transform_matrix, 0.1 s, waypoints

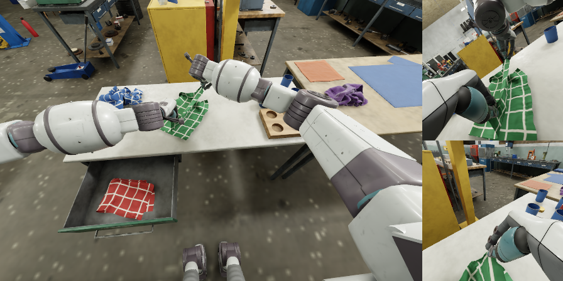R 926 -32 915, 35 32 -88, 54 -84 -9, 0, tips 22 55 153, 33 66 155, 6 61 155. L 669 131 916, 22 -1 -98, -97 8 -22, 0, tips 23 -53 153, 29 -68 156, 6 -62 154. Base. Camera 179 -7 1444, 55 -5 -84, -9 -100 0
right matrix: 0.764 0.543 0.349 0.926 0.448 -0.835 0.318 -0.032 0.465 -0.086 -0.881 0.915; gripper: 0.000; thumb: 0.022 0.055 0.153; index: 0.033 0.066 0.155; middle: 0.006 0.061 0.155
left matrix: -0.077 -0.973 0.217 0.669 -0.997 0.076 -0.014 0.131 -0.003 -0.217 -0.976 0.916; gripper: 0.000; thumb: 0.023 -0.053 0.153; index: 0.029 -0.068 0.156; middle: 0.006 -0.062 0.154
base: 0.000 0.000 0.000

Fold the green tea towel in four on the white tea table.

right matrix: 0.763 0.538 0.358 0.917 0.443 -0.839 0.316 -0.047 0.471 -0.082 -0.878 0.888; thumb: 0.025 0.085 0.140; index: 0.029 0.047 0.146; middle: 0.007 0.051 0.149
left matrix: -0.081 -0.963 0.258 0.661 -0.997 0.080 -0.016 0.117 -0.005 -0.258 -0.966 0.887; gripper: 0.001; thumb: 0.025 -0.082 0.139; index: 0.029 -0.041 0.145; middle: 0.007 -0.053 0.150
base: 0.000 0.001 0.000
